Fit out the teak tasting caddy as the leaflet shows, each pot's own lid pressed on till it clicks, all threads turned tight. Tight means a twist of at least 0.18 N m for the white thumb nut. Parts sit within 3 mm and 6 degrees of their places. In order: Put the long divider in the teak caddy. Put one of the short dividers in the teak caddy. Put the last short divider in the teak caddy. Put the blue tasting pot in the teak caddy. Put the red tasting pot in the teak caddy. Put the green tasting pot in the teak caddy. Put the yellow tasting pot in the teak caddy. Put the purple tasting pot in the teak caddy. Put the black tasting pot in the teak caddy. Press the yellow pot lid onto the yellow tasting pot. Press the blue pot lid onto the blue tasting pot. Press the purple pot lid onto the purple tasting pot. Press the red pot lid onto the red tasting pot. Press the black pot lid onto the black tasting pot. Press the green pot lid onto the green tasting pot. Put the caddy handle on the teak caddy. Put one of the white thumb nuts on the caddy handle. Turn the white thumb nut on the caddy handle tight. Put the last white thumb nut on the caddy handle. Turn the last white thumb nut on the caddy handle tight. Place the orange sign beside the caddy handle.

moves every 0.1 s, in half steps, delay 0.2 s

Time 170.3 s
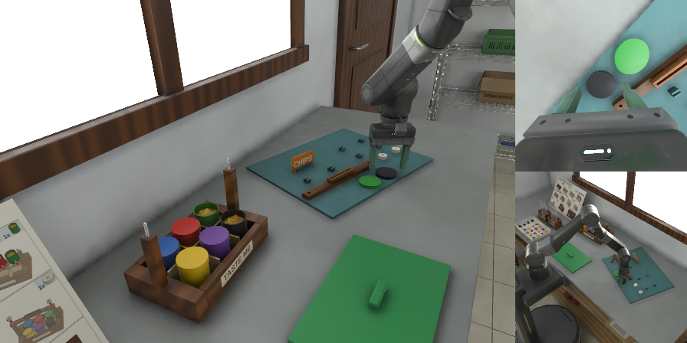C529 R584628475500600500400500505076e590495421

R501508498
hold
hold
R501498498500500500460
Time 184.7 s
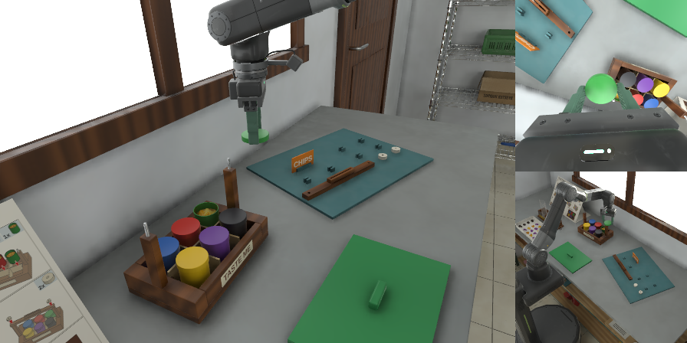C529 R486576424500600500499500400058e553483373

R424572464499470502500
R444594474499476502500
R464604483499484502500
R481602489
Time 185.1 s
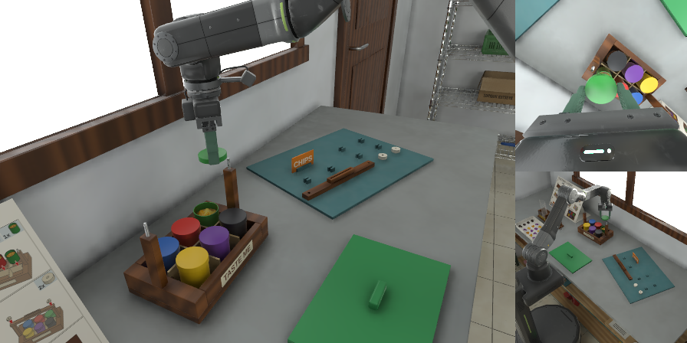C529 R469585416501600500522500402058e543494371

R495582496
R501556498
R502528501
hold
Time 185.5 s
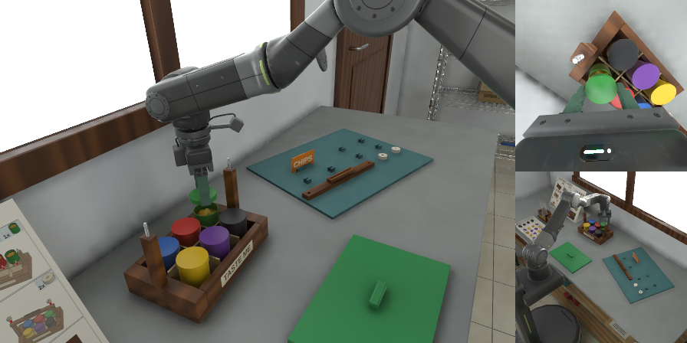C529 R463606413501600499529499404058e535507371

hold
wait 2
R504498499
R506498502
hold
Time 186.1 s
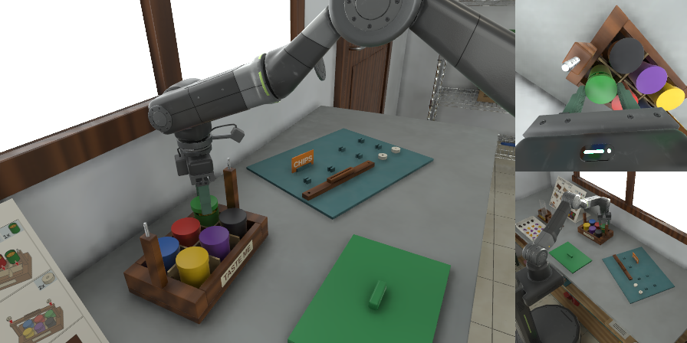C529 R463610413500600499529499404058e534509371

hold
hold
R501504498504500489500
R499510497507500479500
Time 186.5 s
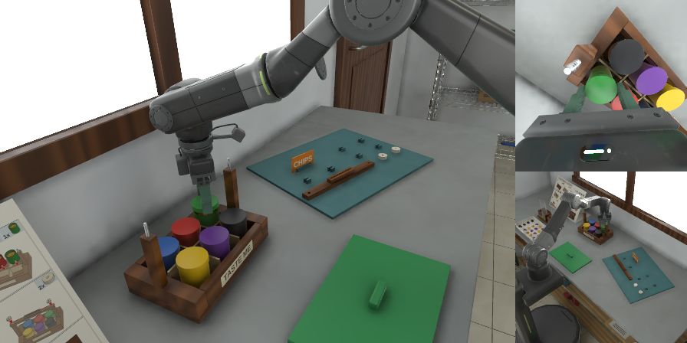C529 R463610413500600499529499404058e534509372

R499512497505498485500
R500506500
R508500503500500500500
R510502501499500502500
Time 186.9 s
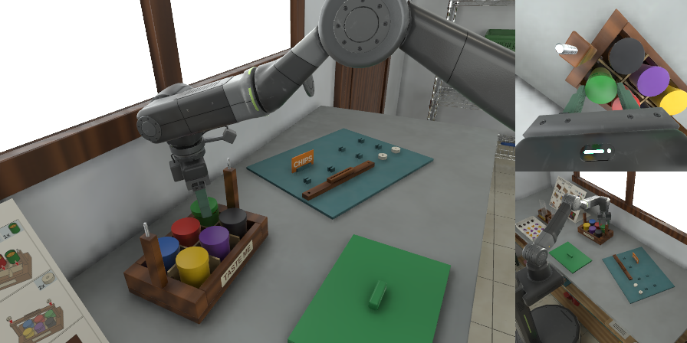C529 R462612413510599503529500404058e531515370

R508502501496500511500
R504502501495500520500
R502502501497500516500
R499506497
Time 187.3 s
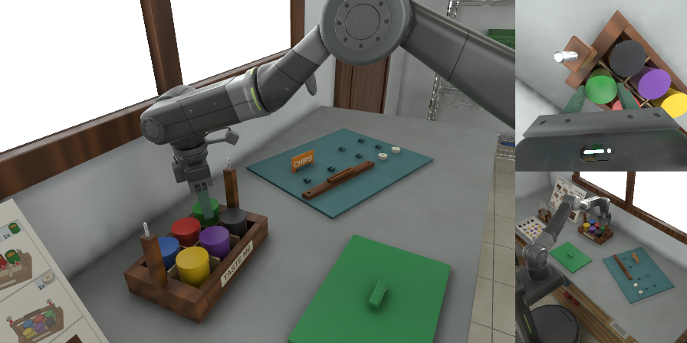C529 R464613414505600501529500404058e533511371

R498512499
R500516500
R503520499
R503524499
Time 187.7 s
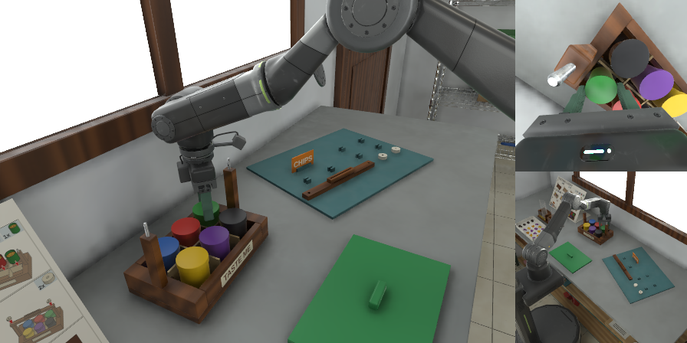C529 R463614413500600500530500404058e533511372

R503524499
R502522501
R503512499
R503504499
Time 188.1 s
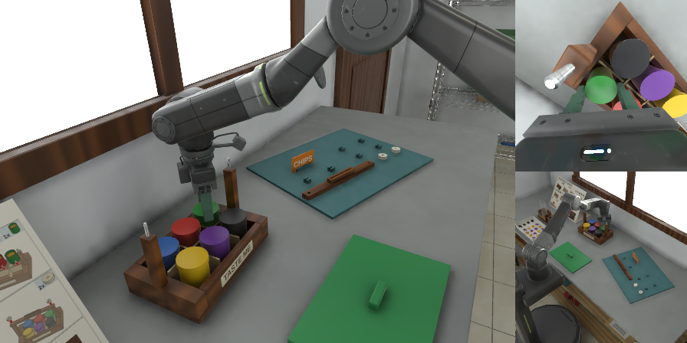C529 R463614413500600500529500404058e533512372

R503500499
R503498499500500500511
hold
hold
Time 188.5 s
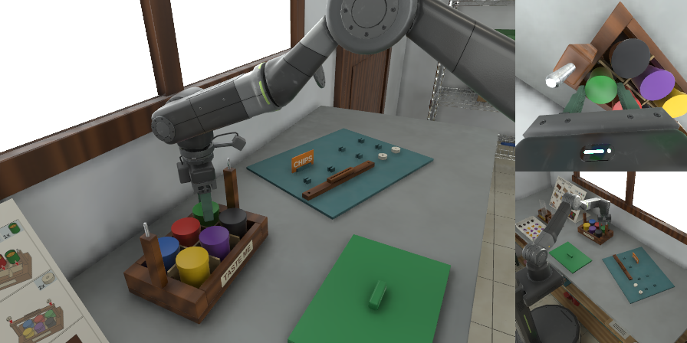C529 R463614413500600500529500404058e533511372

hold
hold
hold
hold
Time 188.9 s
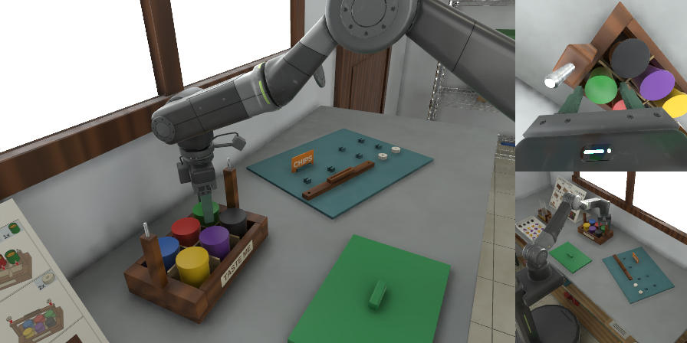C529 R463614413500600500529500404069e533511372

hold
R502474501
R504446501
R511414506
R521396512498498499473
R542392526498496499500
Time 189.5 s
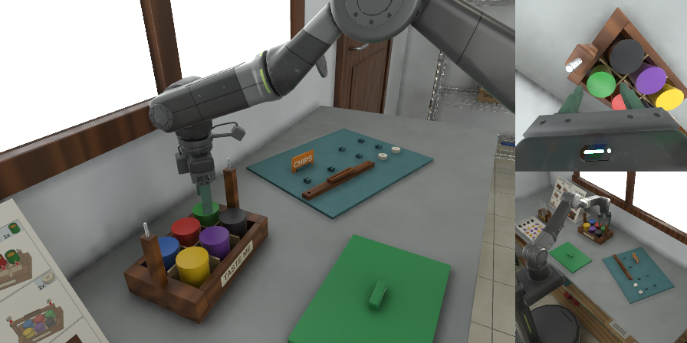C529 R464604414500600500530500404069e536505371

R563406537500492500500
R584432551500490500500
R599460561500488500500
R607488568500488500500
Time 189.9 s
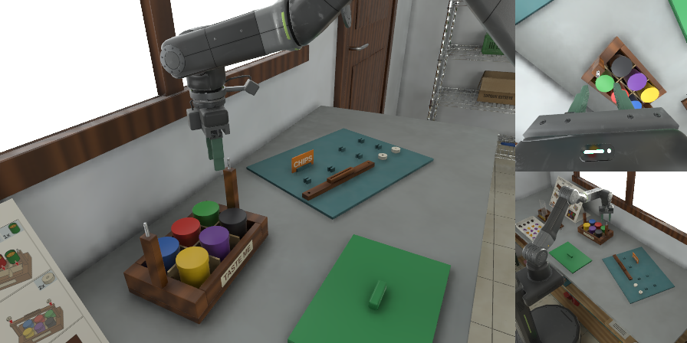C529 R476584422500600500535500406042e547490373

R611508569500488500500
R611526569501488498500
R607538568501488498500
R604546565500488500500
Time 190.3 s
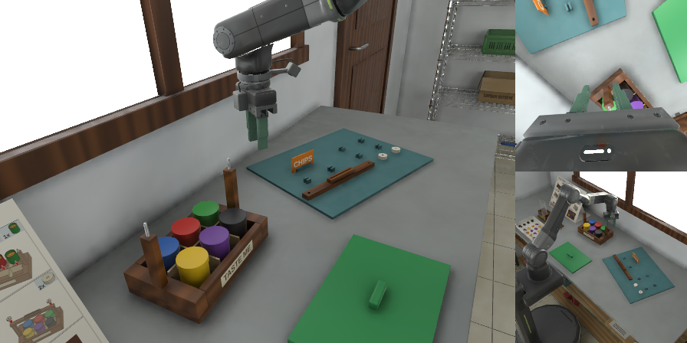C529 R497584435499600499542500409042e557483379

R603552562500488500500
R601556562501488498500
R599562561501488498500
R597566560502488501500
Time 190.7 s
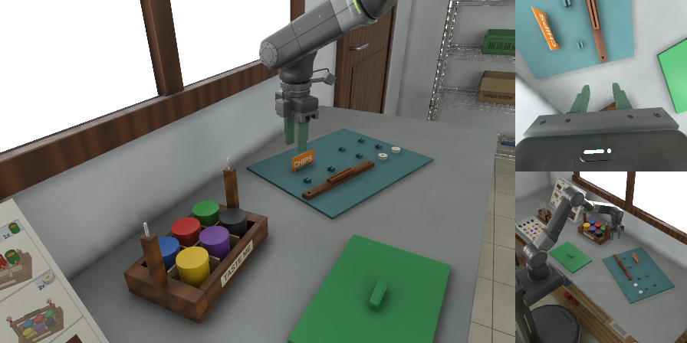C529 R519595449500600499550499413042e565482389

R594568557502490501500
R587570552500490500500
R577568547500490500500
R556556533503492499500
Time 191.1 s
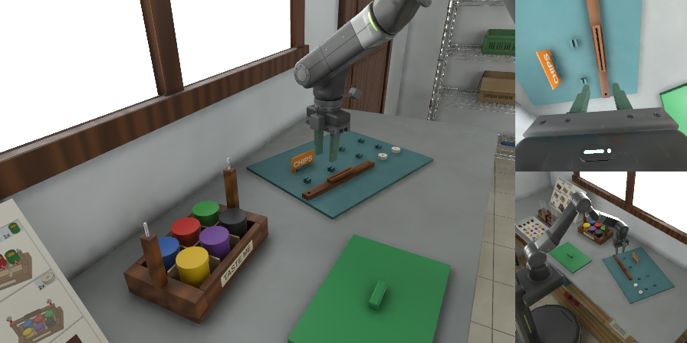C529 R540610462500600499557500418042e570487401

R534542518503496499500
R514522507
R504506501500500500500
hold
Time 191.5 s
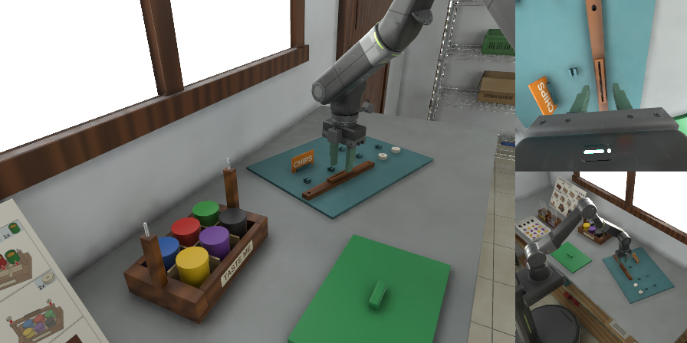C529 R550622469500600500561500421042e573494410

R501498496
R501500496
R501512498
R501528498
R501536498
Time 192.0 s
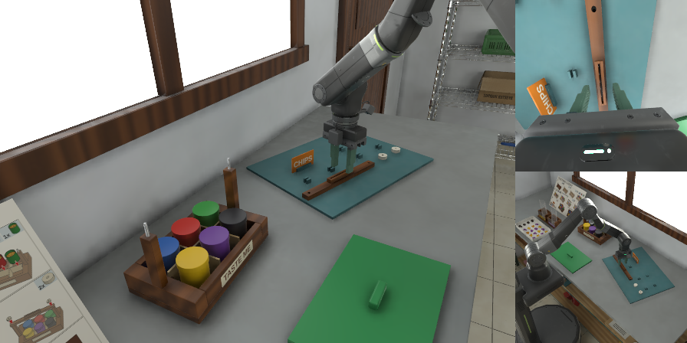C529 R550623469500600500561500421042e573495411

R501536498
R501524498
R499510497
R501502498
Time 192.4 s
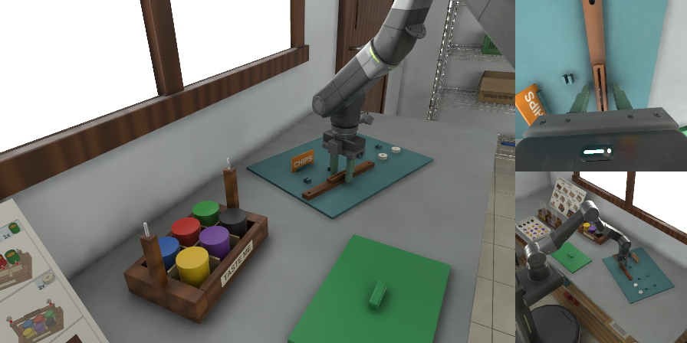C529 R550630469500600499561499421042e571500414

hold
R501498498500500500460
R499498497500500500460
R501498498500500500460
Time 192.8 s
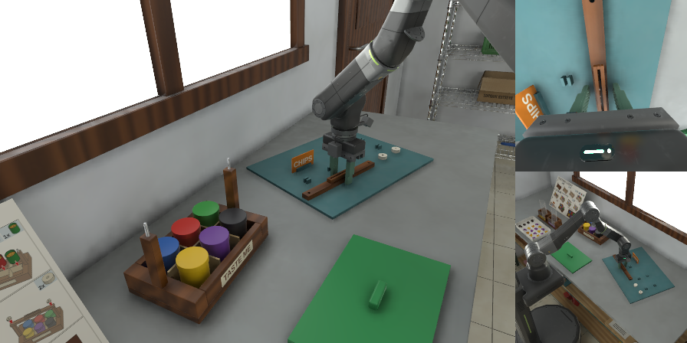C529 R550631469500600499561499421042e571501414

R501498496500500500461
hold
hold
hold
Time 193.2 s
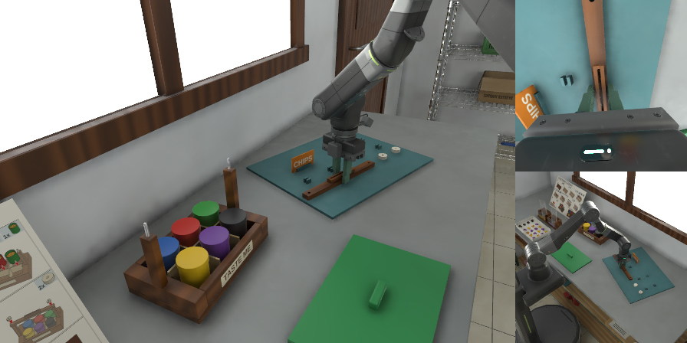C529 R550631469500600499561499421023e571501414

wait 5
R499498497
hold
R499498496
hold
hold
R496476494
R488452487502498501500
R466432469502494501500
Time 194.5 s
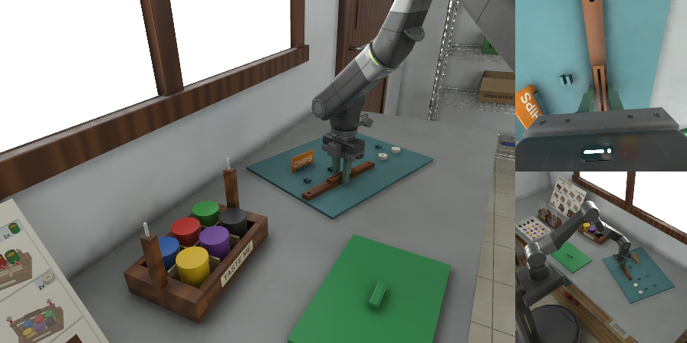C529 R550631469500600499561499421023e571499413

R444426448500492500500
R427424436500490500500
R419430429500488500500
R414436425498488499500
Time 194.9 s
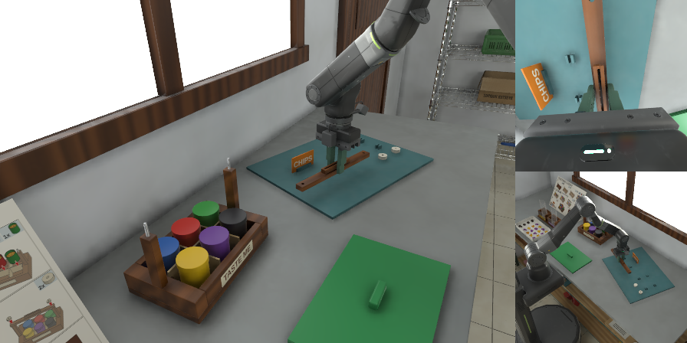C529 R543618463500600500564500423023e570491406

R413440422498488499500
R411442422500488500500
R411446422500488500500
R409450421499488502500
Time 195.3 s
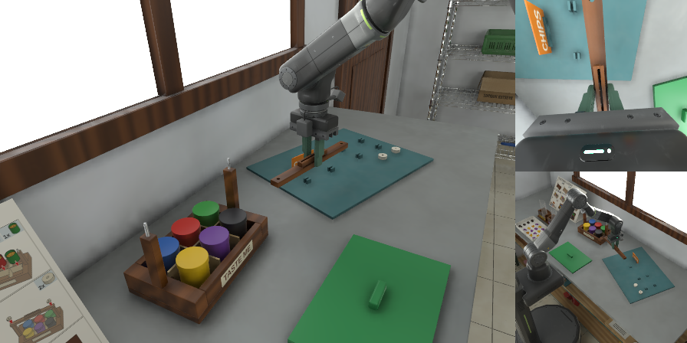C529 R522603445501600500571500430023e564482388

R409452421499488502500
R410454419500488500500
R408456418500486500500
R408458418499486502500
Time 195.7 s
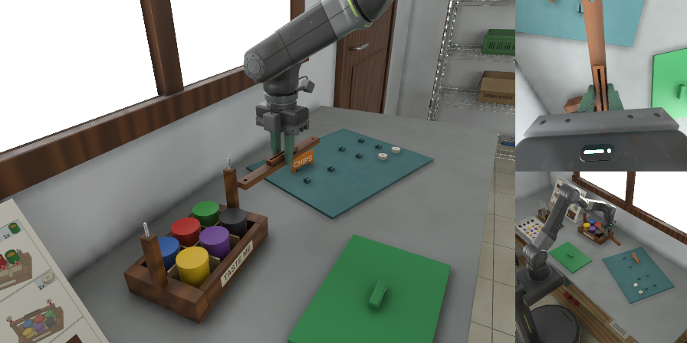C529 R502592428500600500578500437023e558480376

R408460418499488502500
R408466418500488500500
R407472420500486500500
R415480427499486502500
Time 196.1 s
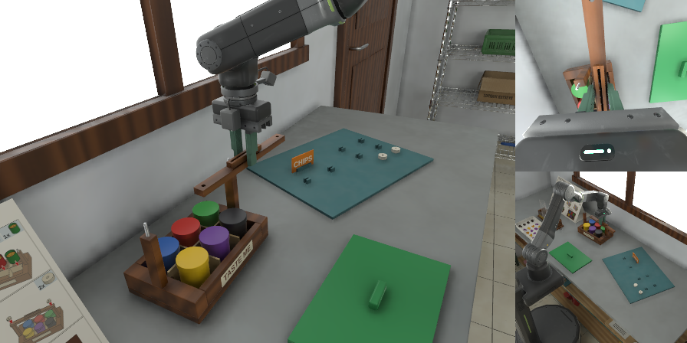C529 R482584410500600500583500445023e551483366

R430490439497488501500
R455506459
R476520479500498500500
R492516493
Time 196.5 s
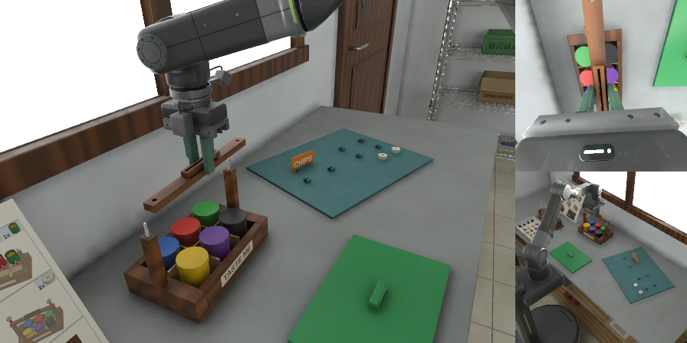C529 R465581395501600500588499453023e543490359

R501504498
R504498499499500502500
hold
hold
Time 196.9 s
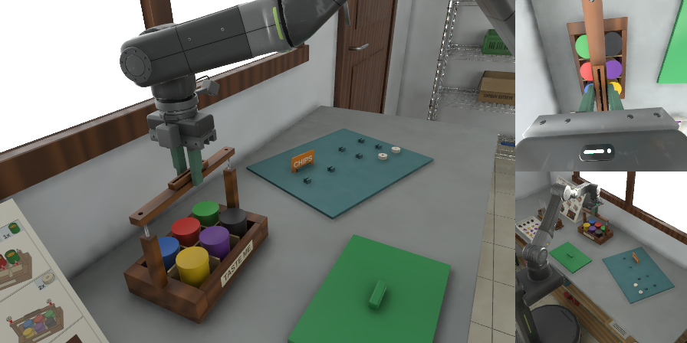C529 R462584393501600500588499453023e542491359

hold
hold
R503498503
R505498504
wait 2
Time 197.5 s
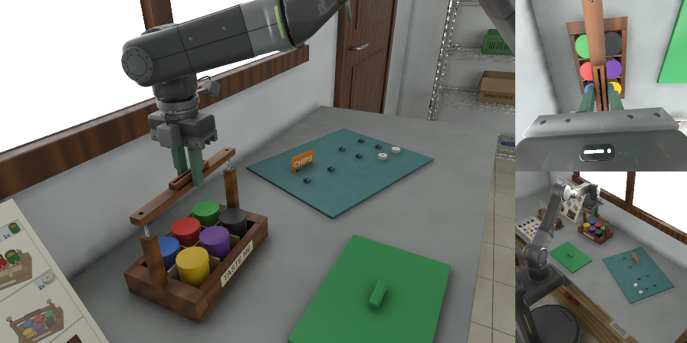C529 R463584394500600500588500453023e542491359

hold
R502498501
R502502501
R502506501
R502508501
R504506501
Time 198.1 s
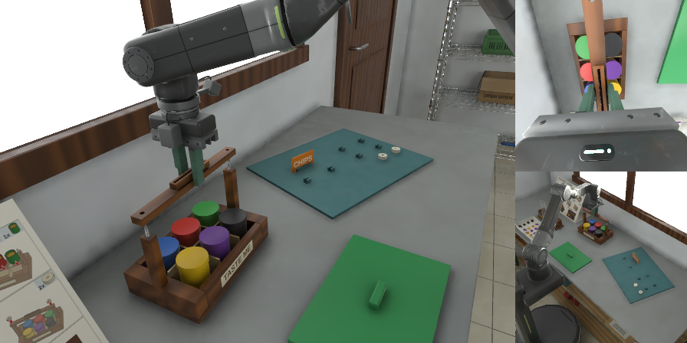C529 R463584394500600500588500453023e542492359

R504504501
R502504501
R503506499
R503506499
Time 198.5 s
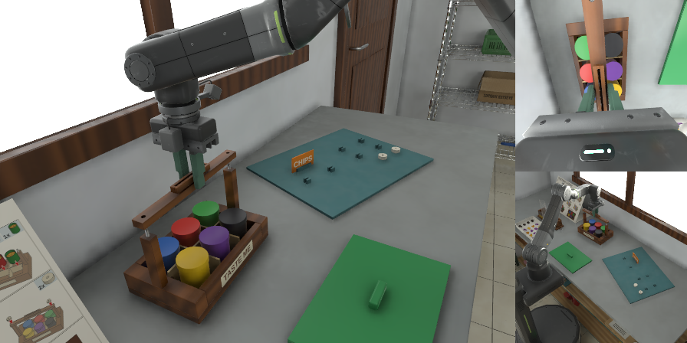C529 R463586394500600500588500453023e541492359

R503508499
R502508501
R502508501
R504508501
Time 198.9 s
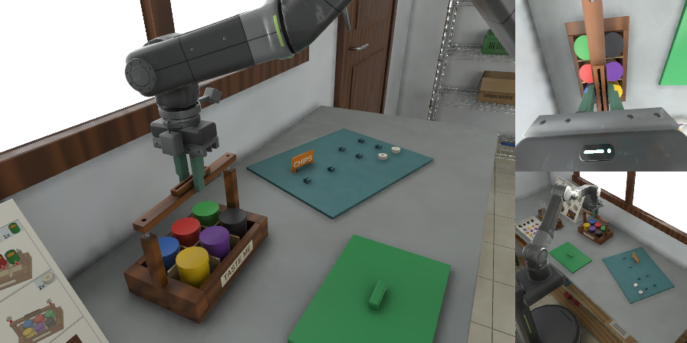C529 R463588394500600500588500453023e541493359

R504510501
R502510501
R503510499
R503508499
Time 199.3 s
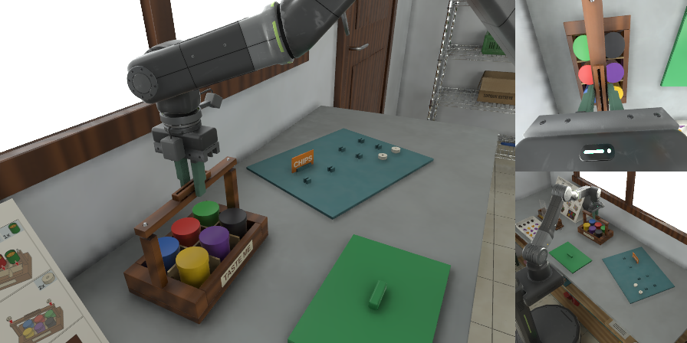C529 R463591394500600500588500453023e540494360

hold
hold
R502502501500500500513
hold
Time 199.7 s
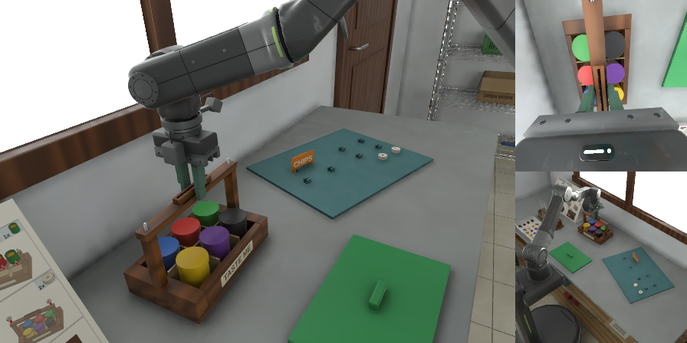C529 R463592394500600500588500453023e540494360

hold
hold
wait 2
R504496499
hold
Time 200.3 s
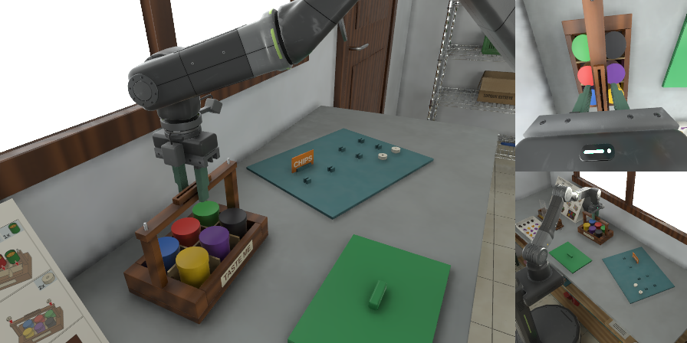C529 R463593394500600500588499453036e539495360

hold
hold
R502476501
R504454501
R512448508
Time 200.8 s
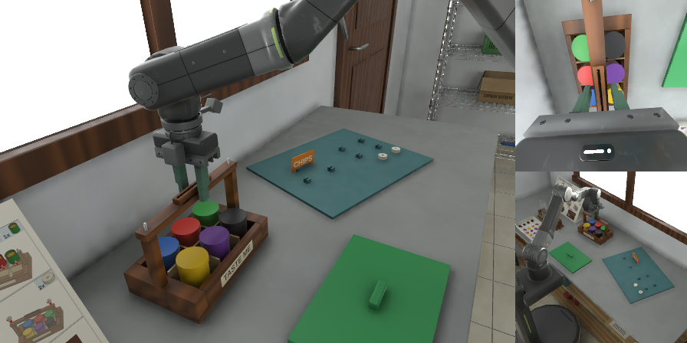C529 R463592394500600500588499453036e540494360

R523456519
R550470539
R573482558500500500507
R590494575
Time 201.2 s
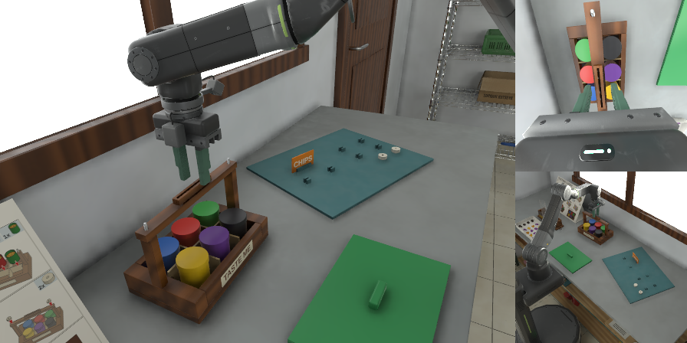C529 R465583396500600500588500453036e543490360

R598506582
R602514583
R601518581
R599520580
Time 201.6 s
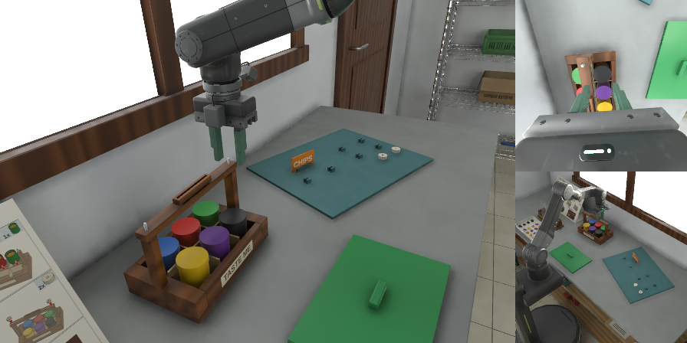C529 R485582413500600500588500453043e555480369

R599522580
R599524580
R599528580
R597530579
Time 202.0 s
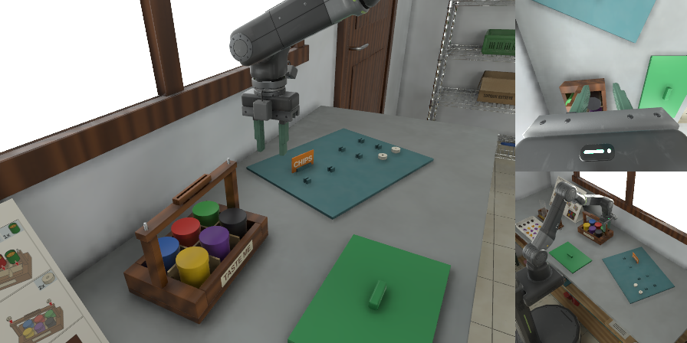C529 R506587431500600499588500453043e564477379

R597530579
R597530579
R597532579
R596534577
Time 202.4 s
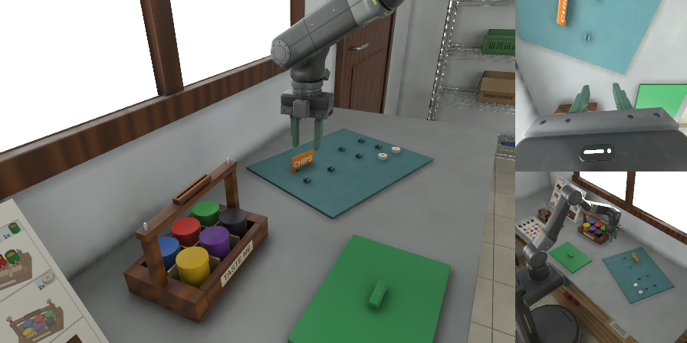C529 R527594449500600499588500453043e571479391

R596536577
R596536577
R596536577
R593538578
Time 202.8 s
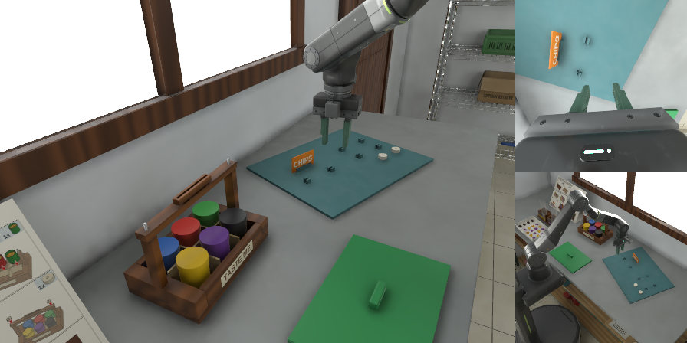C529 R548602466500600499588500453043e578483404

R594540576
R594542576
R593544573
R586546569
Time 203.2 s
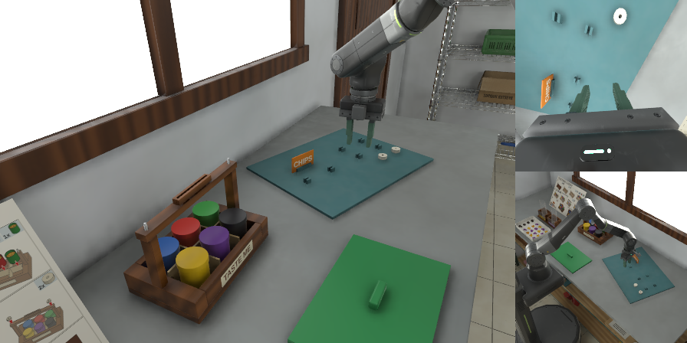C529 R569611483500600499588500453043e587492418

R576546561
R555542543
R534534525
R516516510
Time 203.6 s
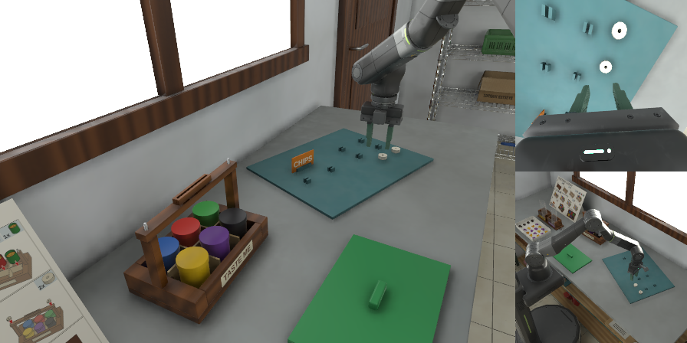C529 R585620497500600499588500453043e593501427

hold
R501498498
hold
hold
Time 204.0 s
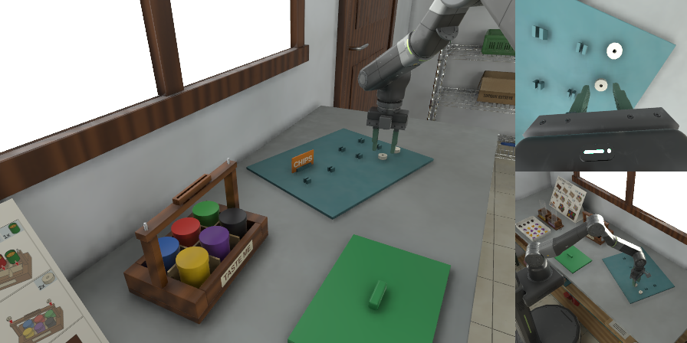C529 R589625500500600500588500453043e596506430

hold
R499496496
R498496495
hold
R499498497
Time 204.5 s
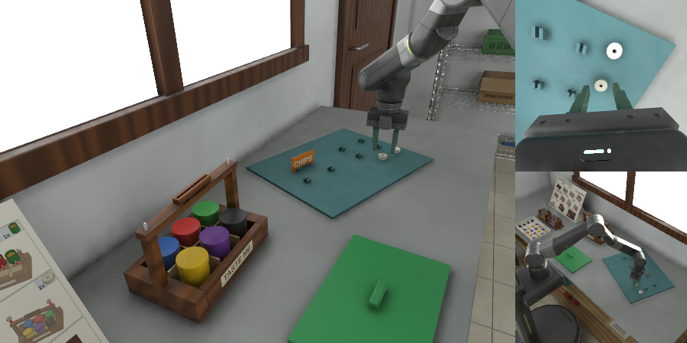C529 R589625500500600500588500453043e595505430

hold
hold
R501508498
R501518498
R501524498
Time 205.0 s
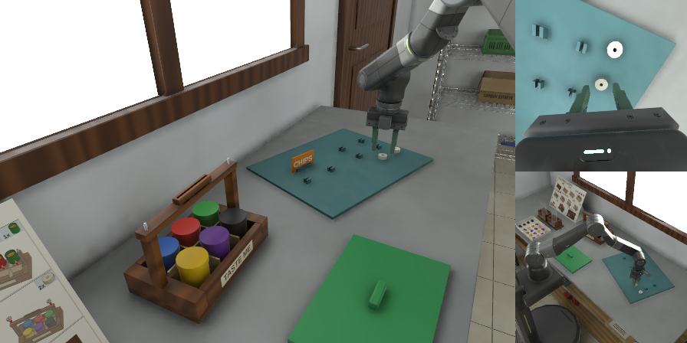C529 R589625500500600500588500453043e595506430

R501524496
R501518496
R501508498
R501502498
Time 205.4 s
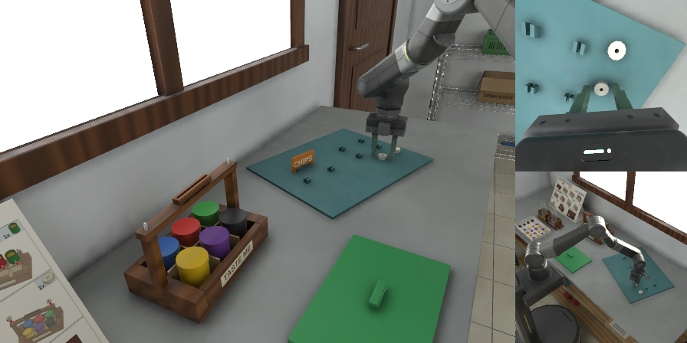C529 R589630500500600500588500453043e595509431

hold
R501498498502500501460
R501498498502500501460
R501498498500500500460
